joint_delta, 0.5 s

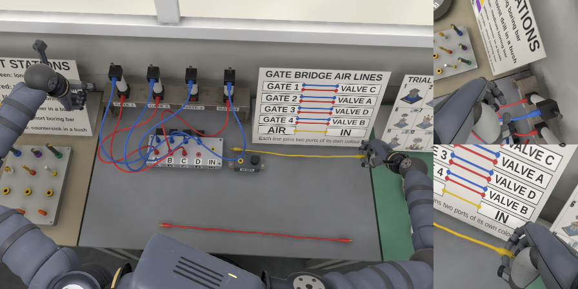R joints 46 72 -64 66 117 -39 -23, 550 -523 57, -1 30 -95, 100 1 0, 2, tips 17 35 106, 18 58 107, 7 45 63, -10 42 56, -22 42 51. L joints 105 60 -102 81 -85 73 -50, 637 366 276, 43 -62 -65, 6 -70 71, 6, tips 17 -32 107, 18 -63 108, 6 -43 74, -10 -40 66, -21 -39 60. Torso joints 742. Base. Camera 82 -48 1191, 40 2 -92, 5 -100 0

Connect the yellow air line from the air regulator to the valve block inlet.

R621616483752132425816498t503517490i504483489m500500500r500500500l500500500 L500501500501500500500499t500500500i500500500m500500500l500500500 B500500500
